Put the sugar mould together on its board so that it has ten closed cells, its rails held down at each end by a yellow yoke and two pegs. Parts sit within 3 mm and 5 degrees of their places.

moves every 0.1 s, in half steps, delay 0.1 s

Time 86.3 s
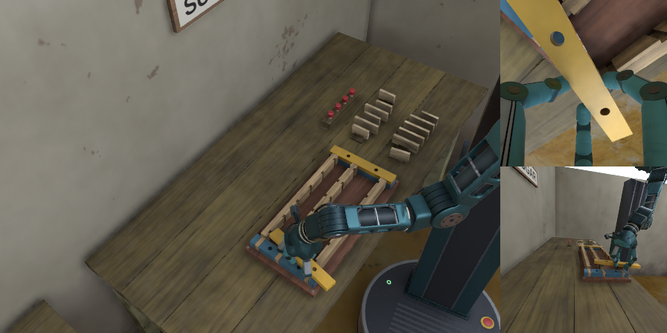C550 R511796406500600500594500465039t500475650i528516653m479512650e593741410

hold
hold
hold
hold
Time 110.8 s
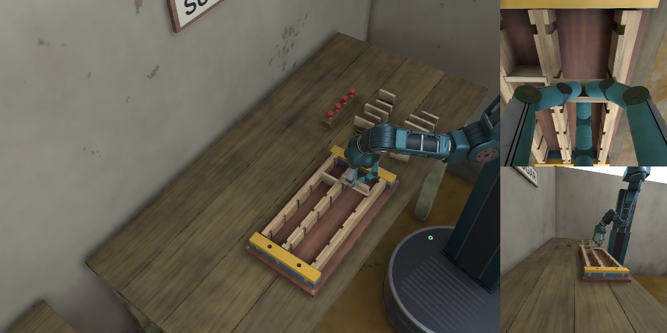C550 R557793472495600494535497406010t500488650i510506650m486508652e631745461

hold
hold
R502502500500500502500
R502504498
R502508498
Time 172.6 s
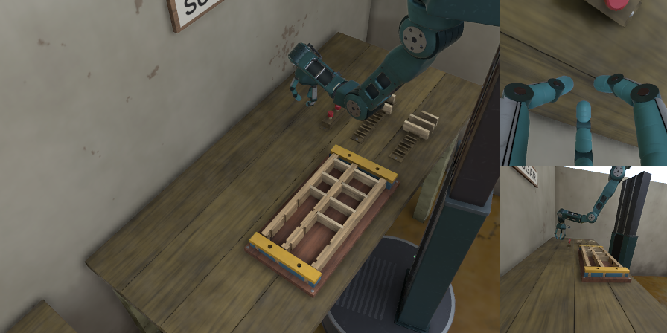C550 R527796569490599503435496424029t500477652i520511653m480511653e562741503

R526498503500510500500
R549496508500520498500
R569496511498528498500
R583496514498534498500
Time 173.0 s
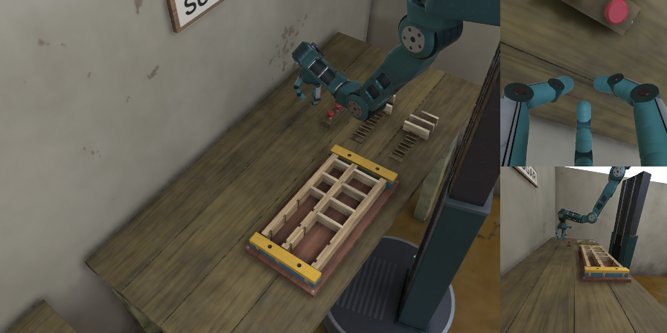C550 R532796570491600504430496429029t500477652i520511653m480511653e564742502

R589496515499536496500
R591498516499538496500
R591498516496538497500
R591498514496538497500
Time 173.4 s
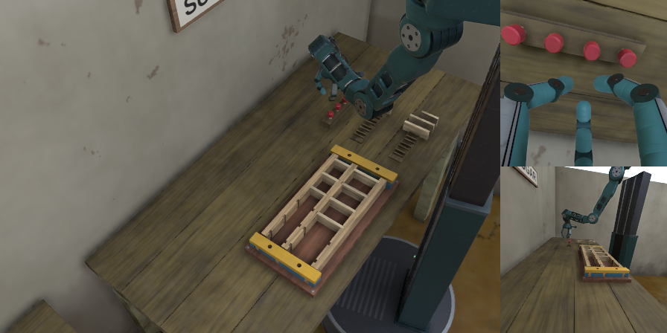C550 R551795574494600505414497450029t500477652i520511653m480511653e569743504

R591498516497538495500
R591500516499536496500
R593500516498536498500
R591500516496538497500
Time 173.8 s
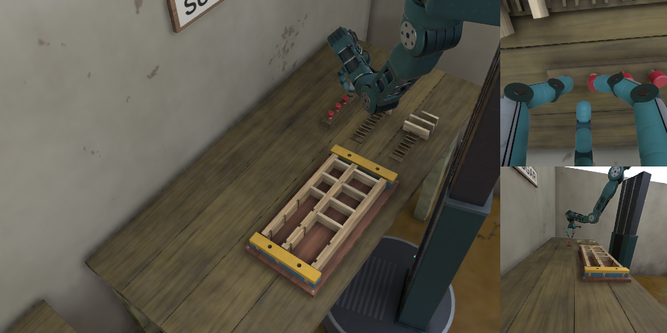C550 R571795577497600504403498476029t500477652i520511653m480511653e574742508

R591500516496538497500
R589506515496536497500
R585510515496534497500
R571516512498530498500
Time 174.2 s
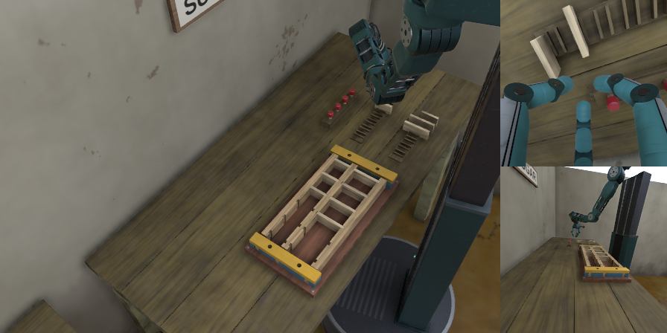C550 R590795581499600502400499503029t500477652i520511653m480511653e580739514

R555522509498524498500
R535522507498514500500
R518518503500506500500
R504512499
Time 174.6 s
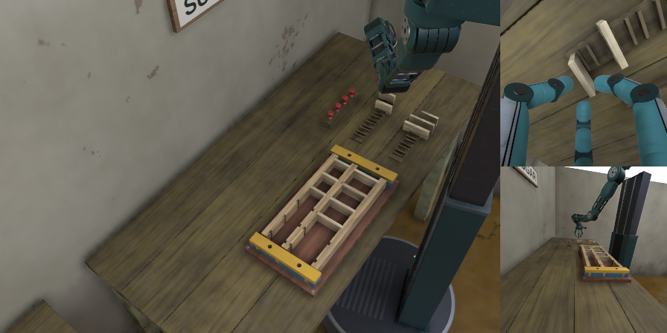C550 R603800583499600500402499521029t500477652i520511653m480511653e585736521

hold
R498500500
hold
hold
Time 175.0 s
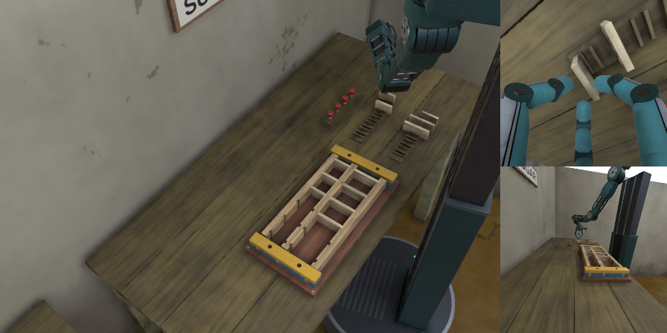C550 R603801583500600501402500522029t500477652i520511653m480511653e585736521

R500506500
R500512500
R500518502
R500524502
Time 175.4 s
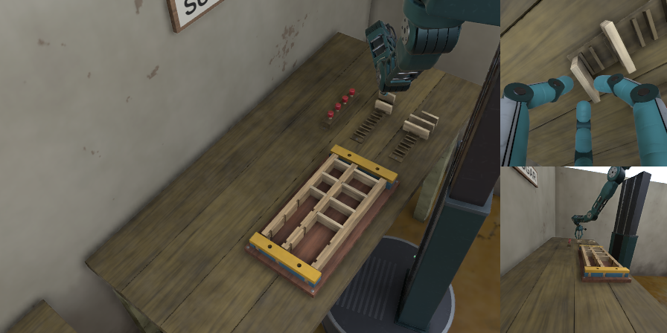C550 R603803583500600501402500522029t500477652i520511653m480511653e585736521

R500520502
R500512502500498500500
R500506500
hold
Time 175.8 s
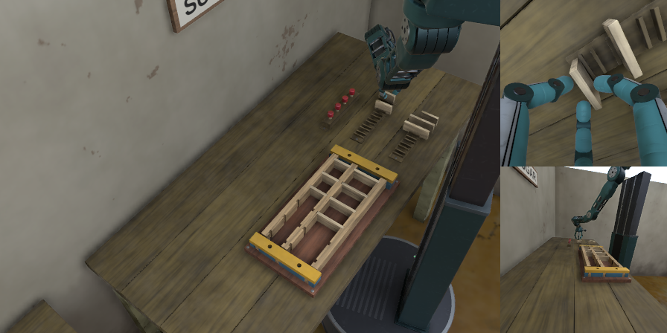C550 R603807583500600500402500521029t500477652i520511653m480511653e585735522

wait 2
Rt500502500i497498499m503498499
Rt500505500i495497499m505497499
Ri495497500m505497500
Rt500505500i496498500m504498500
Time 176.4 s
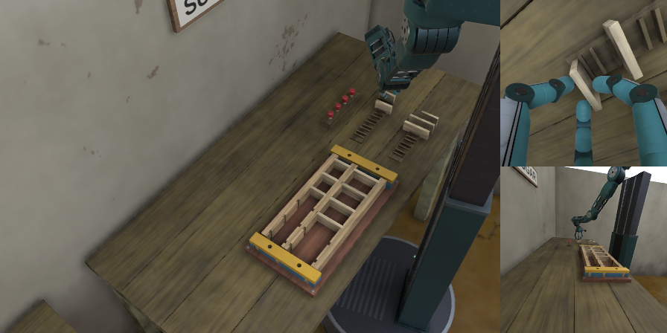C550 R603807583500600500402500521025t500479652i518510652m482510652e585735522

Rt500502500i499499500m502499500
Rt500504499i495497498m505497498
Rt500506497i491495495m509495495
Rt500508496i489493494m511494494
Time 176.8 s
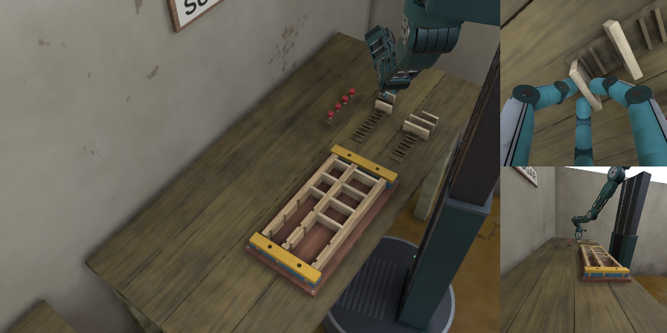C550 R603807583500600500402500521015t500484652i514508652m487508652e585735522

R500498500
R500486500
R500472500
R498452500
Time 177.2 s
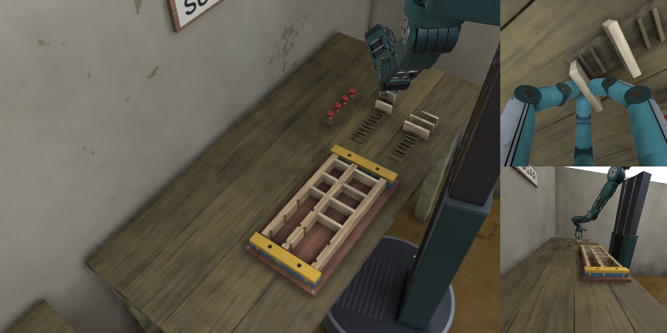C550 R603805583500600501402500521010t500487650i513508652m490506650e585735522

R498440500
R498448500
R500466500498500500500
R500484500
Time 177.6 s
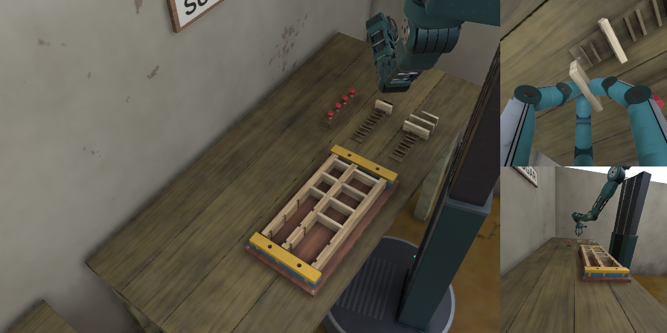C550 R603794583500600501402500521010t500488650i513508652m490506650e585736520

hold
hold
R497490495500498500500
R491482486500492500500
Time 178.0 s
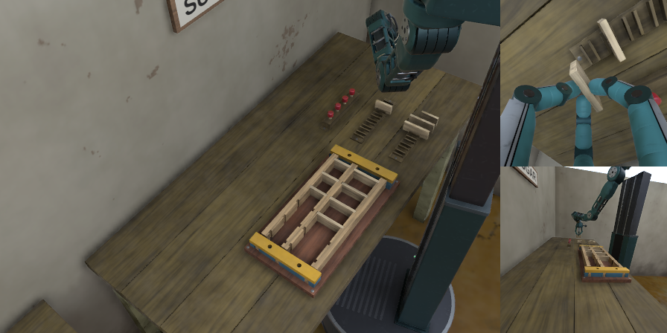C550 R603793583500600500402500521010t500488650i513508652m490506650e585736521

R478480469500482500500
R466484453500472500500
R459490441498466500500
R455496438498464500500
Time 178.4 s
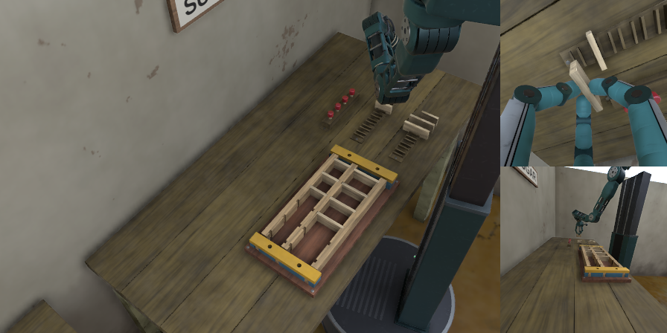C550 R598789576500600500400500505010t500488650i513508652m490506650e583740513

R455498438500464502500
R457500439500462502500
R457502439498462502500
R455502438498462500500
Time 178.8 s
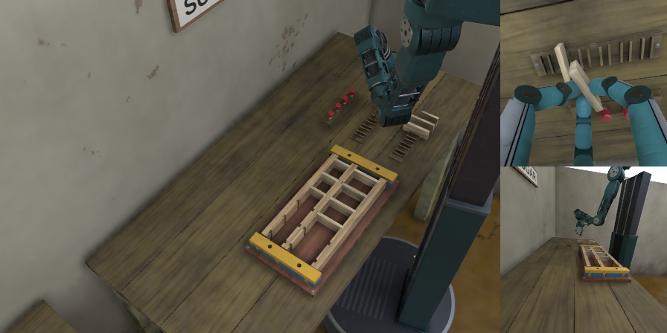C550 R588788562500600499403500477010t500488650i513508652m490506650e581746497

R455500438498464500500
R455500438498464502500
R455500438498462502500
R455500438498462502500
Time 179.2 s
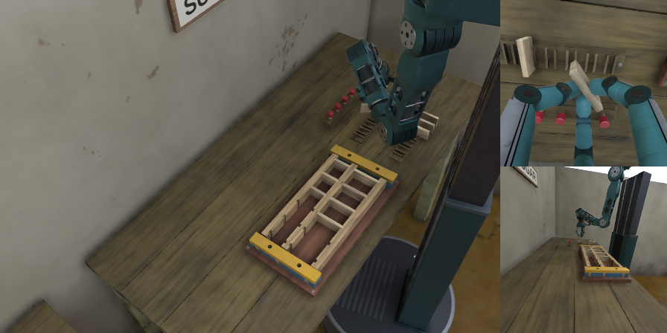C550 R578788549500600498412499452010t500488650i513508652m490506650e582749483

R455502438500464502500
R455502438500464502500
R455500438498462500500
R455500438498462500500
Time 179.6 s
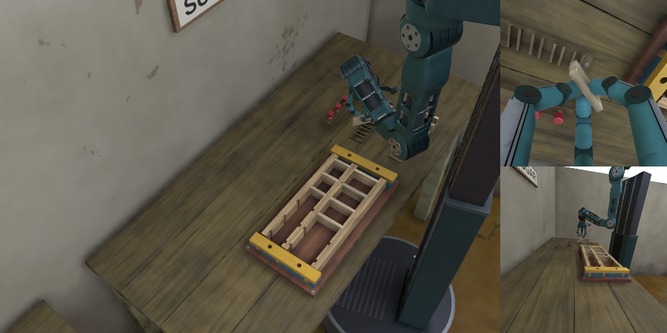C550 R569789535501600498429499429010t500488650i513508652m490506650e587750470

R455500438498464502500
R457500439498464502500
R457500441498462502500
R455502440498462500500
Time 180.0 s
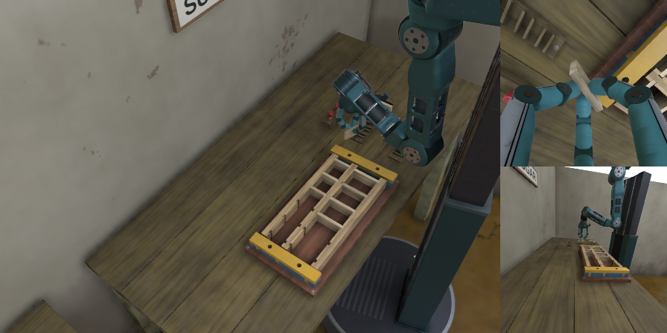C550 R559789522502600498451499413010t500488650i513508652m490506650e594749464

R453502438498464500500
R455500438498464502500
R455500438498462502500
R455500438498462500500
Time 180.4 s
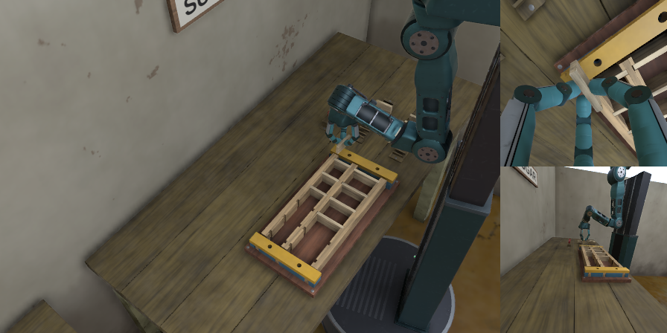C550 R550789509503600498477499403010t500488650i513508652m490506650e601748465

R453500438498464500500
R453500438498464500500
R455500438498462500500
R455500440498462500500
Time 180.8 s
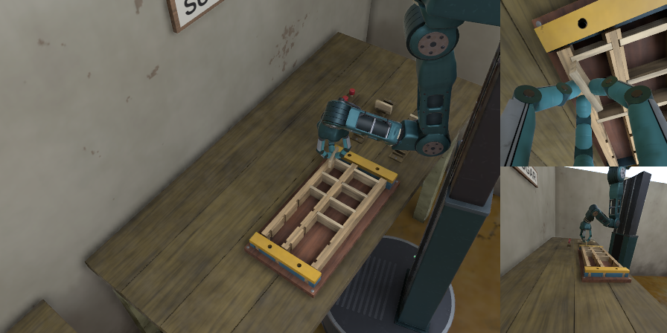C550 R540789495505600499505498400010t500488650i513508652m490506650e602748471

R453500440498462502500
R453500438498464500500
R455500438498464500500
R455500438498462500500
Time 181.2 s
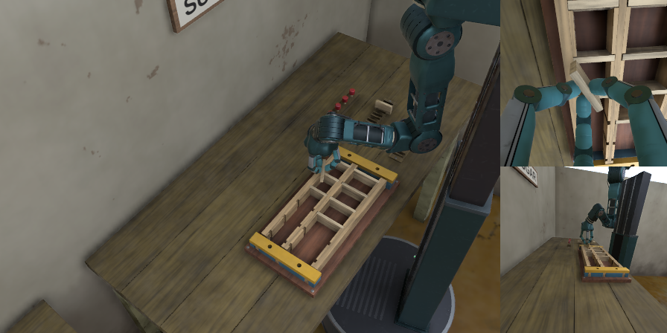C550 R531789482506600500532498405010t500488650i513508652m490506650e597749475

R455500438498462500500
R453500438498464500500
R455500438498464500500
R455500438498462500500
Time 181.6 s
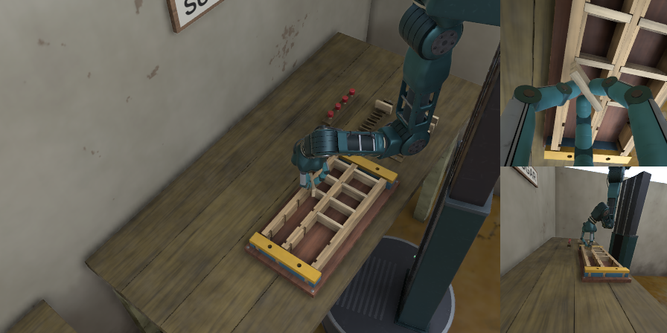C550 R521789468506600501557497418010t500488650i513508652m490506650e588750475

R455500438498462500500
R455500438498462500500
R455500438500464500500
R455500438500464500500
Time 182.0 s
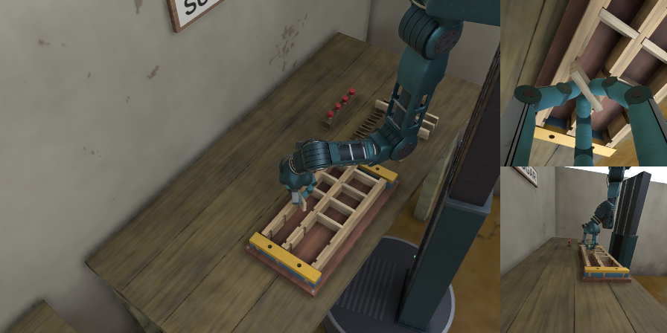C550 R511789455507600502578496438010t500488650i513508652m490506650e579750471

R455500438498462500500
R455502438498462500500
R457504441500464500500
R460506443500466500500
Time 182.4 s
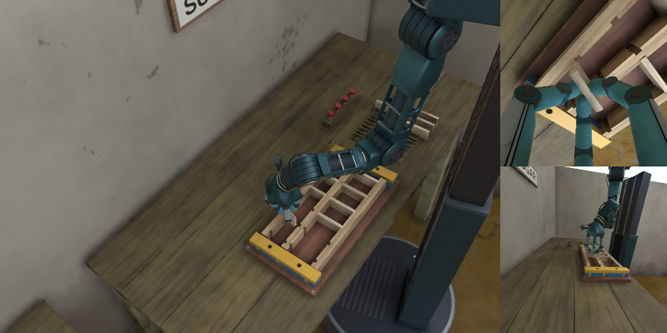C550 R502789442506600504592496461010t500488650i513508652m490506650e570748466

R468510453500472500500
R476512467498480500500
R484512479498488500500
R490510488500492502500
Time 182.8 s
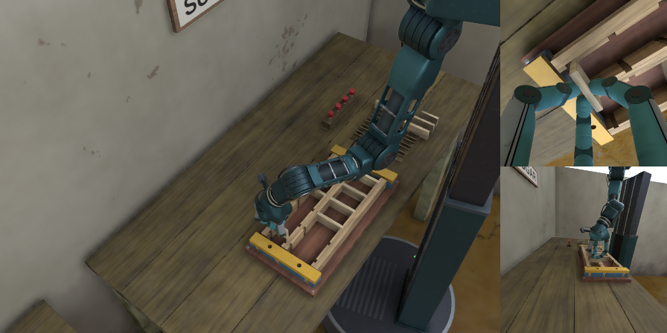C550 R495792432506600505598495479010t500488650i513508652m490506650e564746461

R495506493
hold
R500500500
hold
hold
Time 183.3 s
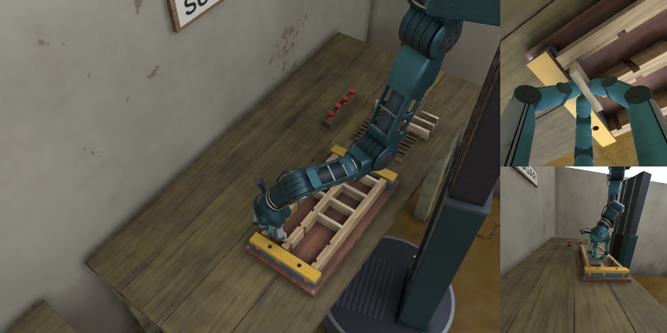C550 R494793431505600506598496482010t500488650i513508652m490506650e563746460

R502502500
R502504500
R502506500
R502508500
R500512500
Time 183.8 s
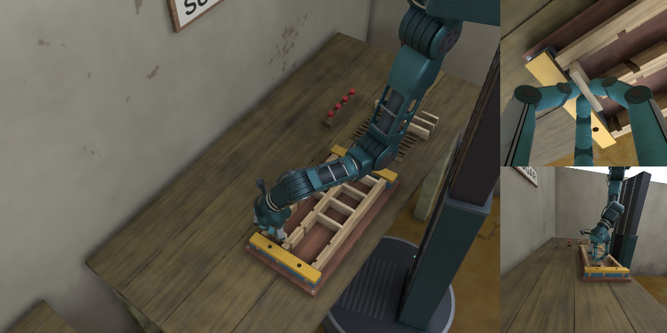C550 R495794431505600506598496482010t500488650i513508652m490506650e564746460

R500512502
R500508502
hold
hold
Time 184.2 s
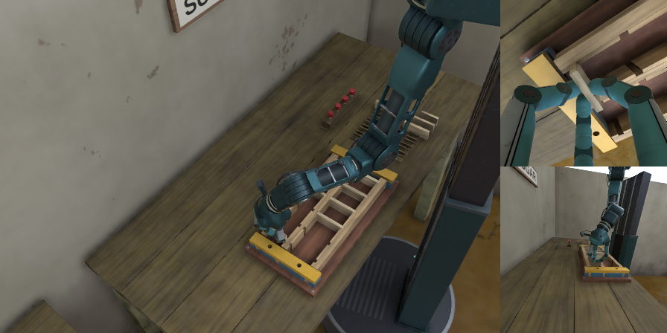C550 R495796431505600506598496482010t500488650i513508652m490506650e564746460

hold
R500514500
R500528500
R502528500
R500520500
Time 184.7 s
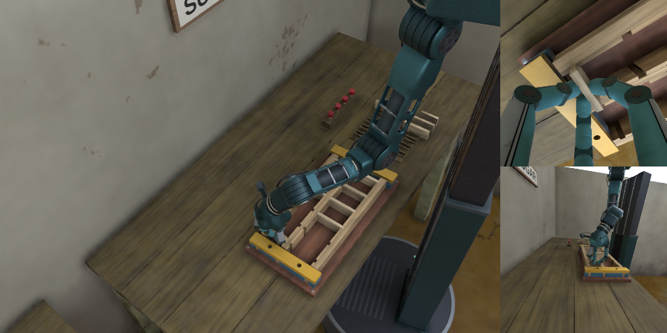C550 R495799431505600506598496482010t500488650i514508652m490506650e564746461

R500512500
hold
hold
hold
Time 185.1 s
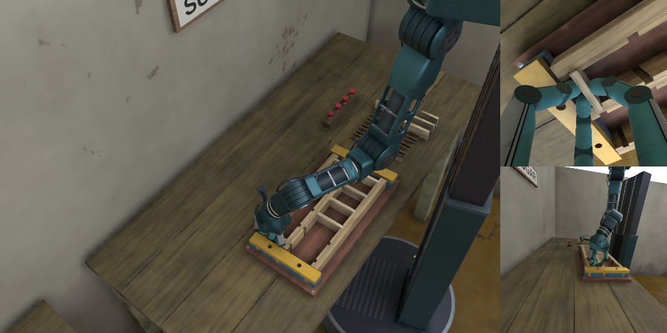C550 R495802431505600506598496482010t500488650i514508652m490506650e564746461

Rt500503499i491495495m505497497
R500498500t500498501i497498498m499500500
Rt500492502i504502500m493504502
Rt500490502i506503501m491505503
Rt500491501m490506502
